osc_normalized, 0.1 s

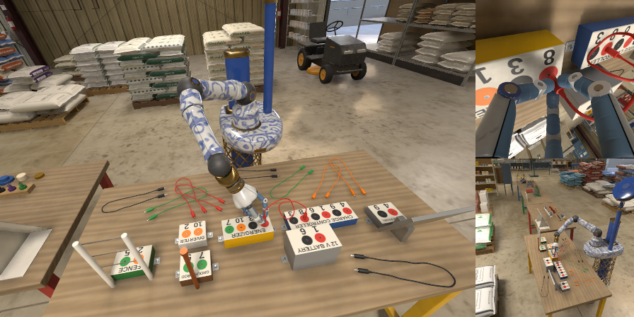R 610 -48 87, 27 50 -82, 42 71 57, 10, tips 0 -9 143, 14 5 146, -14 5 146. Base. Camera 1083 -172 714, -80 9 -60, 15 99 -6

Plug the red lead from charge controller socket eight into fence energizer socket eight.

[0.000, 0.002, 0.010, -0.081, 0.042, 0.007, 0.79, 0.000, -0.009, 0.000, 0.009, 0.007, 0.000, -0.009, 0.003, 0.000, 0.000, 0.000, 0.000]
